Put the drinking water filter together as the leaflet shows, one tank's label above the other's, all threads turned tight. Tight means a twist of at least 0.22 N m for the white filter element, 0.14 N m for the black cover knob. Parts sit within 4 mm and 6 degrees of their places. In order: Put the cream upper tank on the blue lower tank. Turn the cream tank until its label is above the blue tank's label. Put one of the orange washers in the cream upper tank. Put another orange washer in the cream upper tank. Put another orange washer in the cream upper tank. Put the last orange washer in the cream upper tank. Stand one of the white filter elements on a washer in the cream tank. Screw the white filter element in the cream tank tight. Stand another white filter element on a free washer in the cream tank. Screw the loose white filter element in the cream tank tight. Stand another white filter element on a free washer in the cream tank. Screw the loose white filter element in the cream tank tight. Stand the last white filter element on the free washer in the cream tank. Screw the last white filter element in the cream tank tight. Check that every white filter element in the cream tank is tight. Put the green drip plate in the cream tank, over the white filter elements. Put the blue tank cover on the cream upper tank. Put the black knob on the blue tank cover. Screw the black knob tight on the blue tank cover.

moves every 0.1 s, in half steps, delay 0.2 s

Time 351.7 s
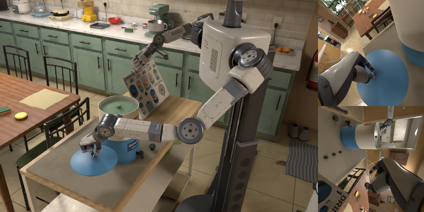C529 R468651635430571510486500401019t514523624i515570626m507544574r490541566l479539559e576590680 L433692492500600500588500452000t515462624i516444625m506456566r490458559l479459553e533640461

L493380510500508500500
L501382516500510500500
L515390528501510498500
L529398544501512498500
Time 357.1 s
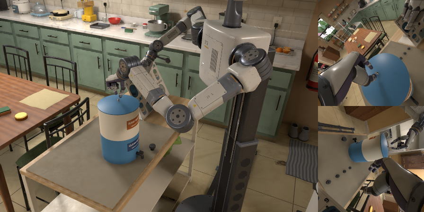C529 R478665619452588504493500400054t515511624i524580625m506580625r490541566l479539559e559582682 L456647548495600506568508427011t515470624i515434625m507456566r490458558l479460553e524634471

R539582421500492470500t500508499i500495499m500495499r500500498l500500499 L544510415492502532500m500500502r500500502l500500502
R536584413499492472500t500504500i500498500m500498500r500499500l501500500 L553520402492504537500m499500502l500500502
R532580408500494475500t499500500i500501500m500501500r500500501 L558528402492504537500m499500502r500500502
R527578406499496479500r500500501l500500501 L563538404491504534500m500500502r500500502
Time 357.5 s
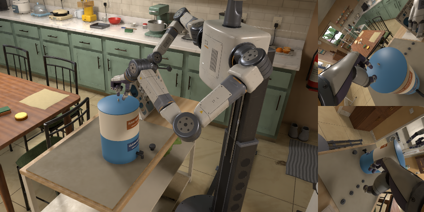C529 R489685603476597500500500400044t515517624i524576625m506576625r490541565l478539559e531588678 L463647534475597501565518426013t515472624i515433626m507456571r490459563l479461558e537640453

R523578399500496482500t500498500e384566433 L567546406491506531500m500500502r500500502
R519576395501496485500t500499500 L567554406492506528500
R513570392500496487500 L566558408494506524500r500501501
R512566394500498487500 L569562410495506522500r500501501
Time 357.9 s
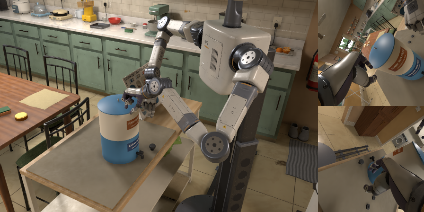C529 R495702583491600499504500400048t515516624i524578625m506578625r490540566l478539560e508602665 L475654514453588497557528423013t515472624i515433626m506456574r490459565l478461559e564644434

R509558401500500491500 L570562413493504521500
R506546420501500494500 L570554413494504520500
R504532445500500496500 L565542419494506515500
R501518471 L552526430496504512500
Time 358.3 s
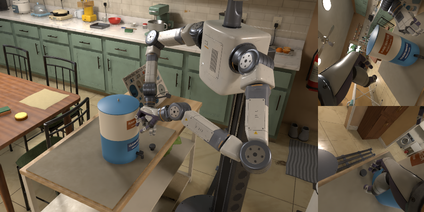C529 R498715562499600500505500400048t515515624i524578625m506578625r490540566l478539560e498618649 L488666495439579495549533420013t515472624i515433626m506456574r490460566l478461559e593637421

R500508491 L538514450498502508500
L518506473
hold
L498500499500500500500
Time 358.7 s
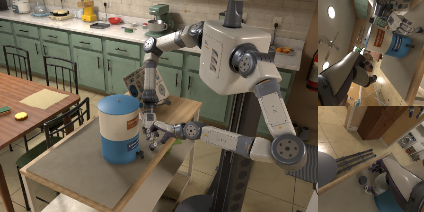C529 R498718556500600500505500400048t515515624i524578625m506578625r490540566l478539560e496621646 L498671482433574496545535418013t515472624i515433626m506456574r490460566l478461559e605627416

hold
L500500500
R501510498
R501532498500498500500
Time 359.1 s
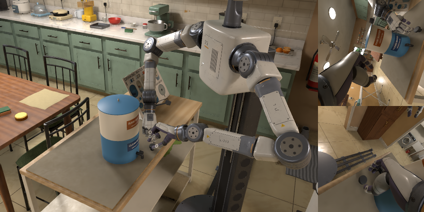C529 R498718556500600500505500400048t515515624i524578625m506578625r490540566l478539560e496621646 L498671482433574496544535418013t515472624i515433626m506456574r490460566l478461559e605626416

R501548498
R499550497
R501544498
R501534498
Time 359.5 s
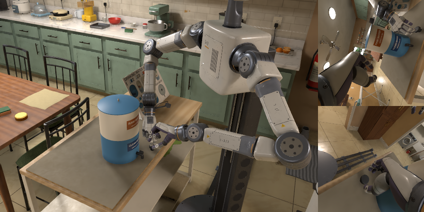C529 R498725556500600500506500400048t515515624i524578625m506578625r490540566l478539560e496625642 L498671482433574496544535418013t515472624i515433626m506456574r490460566l478461559e605627416

R500522500
R500510500
hold
hold
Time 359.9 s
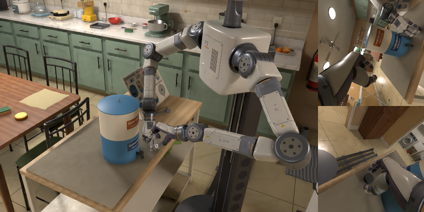C529 R498731556500600500506500400048t515515624i524578625m506578625r490540566l478539560e496627640 L498671482433574496544535418013t515472624i515433626m506456574r490460566l478461559e605627416

Rt500505500i500495500m500495500
hold
Rt500505500i500495500
Rt500504500i500495500m500496500
Rt500504500i500496500m500496500
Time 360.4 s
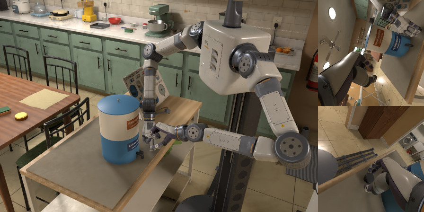C529 R498731556500600500506500400041t515519624i524575625m506575625r490540566l478539560e496627640 L498671482433574496544535418013t515472624i515433626m506456574r490460566l478461559e605627416

Rt500504500i500496500m500496500
Rt500504500i500496500m500496500
Rt500499500i500498500m500496500
Rt500501500i500499500m500501500
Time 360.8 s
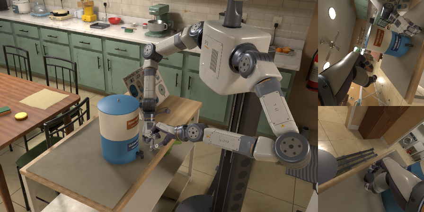C529 R498731556500600500506500400032t515523624i524570625m506570625r490540566l478539560e496627640 L498671482433574496544535418013t515472624i515433626m506456574r490460566l478461559e605627416

Rt501507498i500498499m500499499r500500499l501500499
Rt501513497i499496499m500497499r500500497l501500497
Rt501516496i499493498m500494498
Rt501513497m500493498r500500497l501500497
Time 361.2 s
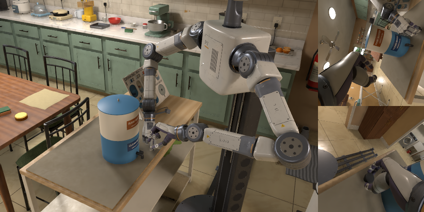C529 R498731556500600500506500400031t515523624i524569625m506569625r490540566l479539560e496627640 L498671482433574496544535418013t515472624i515433626m506456574r490460566l478461559e605627416

Ri499492498r500500497l501500497
hold
Rr500500497l500500498
Rr500500497l500500498
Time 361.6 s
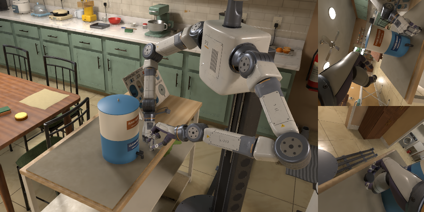C529 R498731556500600500506500400028t515525624i524569625m506569625r490540562l479539556e496627640 L498671482433574496544535418013t515472624i515433626m506456574r490460566l478461559e605627416

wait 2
Rr500501498l500501499
R501500498
hold
Rr499501499l500501499
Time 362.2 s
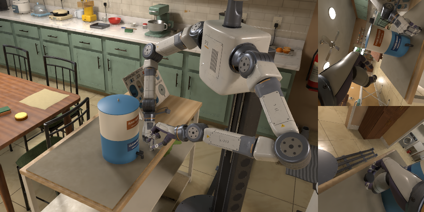C529 R498731556500600500506500400028t515525624i524569625m506569625r491540558l479540552e496627640 L498671482433574496544535418013t515472624i515433626m506456574r490460566l478461559e605627416

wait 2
R500482500r500502499l500501499
R502464501
R508446497
R518434496
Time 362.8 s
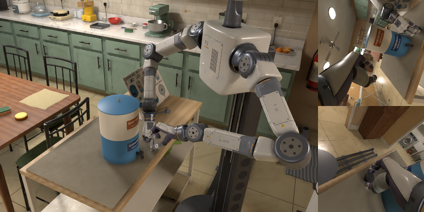C529 R498730555500600500506500400028t515525624i524569625m506569625r490542556l478541551e496627640 L498671482433574496544535418013t515472624i515433626m506456574r490460566l478461559e605627416

R524416492
R526400493
R522390493
R516386495
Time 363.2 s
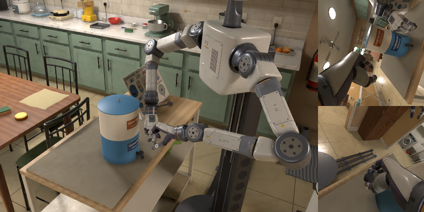C529 R501717555500600500506500400028t515525624i524569625m506569625r490543556l478542551e498623647 L498671482433574496544535418013t515472624i515433626m506456574r490460566l478461559e605627416

R507384495
R500384496e495444522
R489386499e494440520
R481388501e495438518
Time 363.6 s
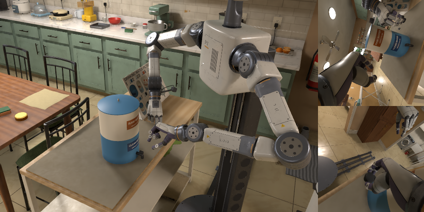C529 R505693554500600500506500400028t515525624i524569625m506569625r490543556l478542551e499614654 L498671482433574496544535418013t515472624i515433626m506456574r490460566l478461559e605627416

R470390502
R459394501
R446398504
R437404503
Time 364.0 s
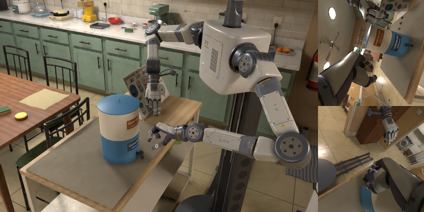C529 R501671554500600500506500400028t515525624i524569625m506569625r490543556l478542551e499602657 L498671482433574496544535418013t515472624i515433626m506456574r490460566l478461559e605626416

R424416503
R414426500
R403442497
R396458491
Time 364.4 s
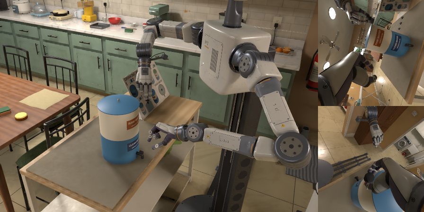C529 R486649555500600500506500400028t515525624i524569625m506569625r490543556l478542551e498593658 L498671482433574496544535418013t515472624i515433626m506456574r490460566l478461559e605626416

R394480483e462492460
R399498477
R419512478
R443518479
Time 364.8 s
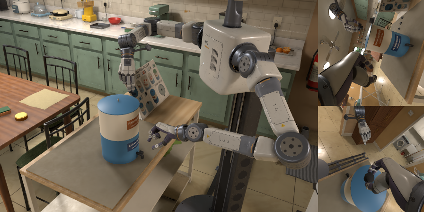C529 R466642552501600500506500400028t515525624i524569625m506569625r490543556l478542551e491592650 L498671482433574496544535418013t515472624i515433626m506456574r490460566l478461559e605627416

R472514488
hold
hold
hold
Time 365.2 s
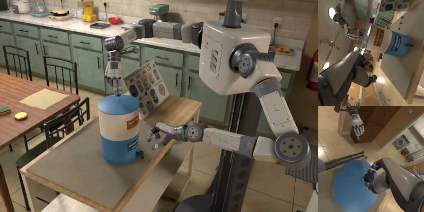C529 R455644549501600500506500400028t515525624i524569625m506569625r490543556l478542551e487593646 L498671482433574496544535418013t515472624i515433626m506456574r490460566l478461559e605627416

hold
R497512501499502502500
R497524501
R500526500
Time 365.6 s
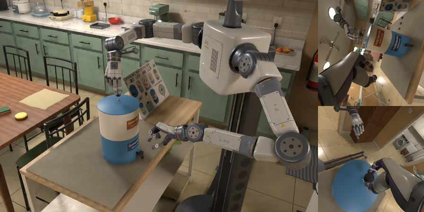C529 R455644549500600500506500400028t515525624i524569625m506569625r490543556l478542551e487593646 L498671482433574496544535418013t515472624i515433626m506456574r490460566l478461559e605627416

R502522501
R500518500
R500516500
R500512500
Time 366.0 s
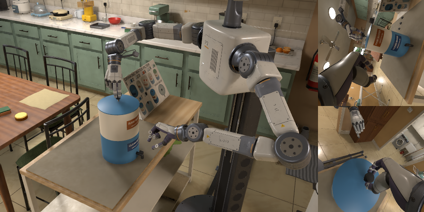C529 R455649549500600500505500400028t515525624i524569625m506569625r490543556l478542551e488596646 L498671482433574496544535418013t515472624i515433626m506456574r490460566l478461559e605627416

hold
hold
Rt501506499i500497499m500497499
Rt500499500i500499500m500499500
